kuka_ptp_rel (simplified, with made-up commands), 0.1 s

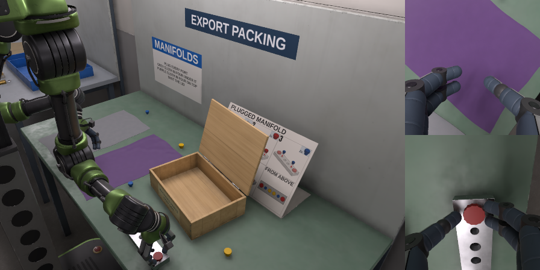R joints 89 -16 115 40 -97 96, 154 -500 38, 0 0 -100, -100 0 0, 30, tips 0 -24 145, 12 23 147, -12 24 147. L joints -24 -36 137 42 -105 56, 214 59 105, 24 -28 -93, -86 -50 -7, 30, tips 0 24 146, 12 -22 146, -12 -23 147. Torso joints 693. Base. Camera -162 -1053 871, 56 63 -54, 75 -66 1

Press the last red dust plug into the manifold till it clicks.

R: GRIP(35.0)
R: SET_thumb({thumb_x 0.0, thumb_y -0.7, thumb_z 1.0})
L: GRIP(30.0)
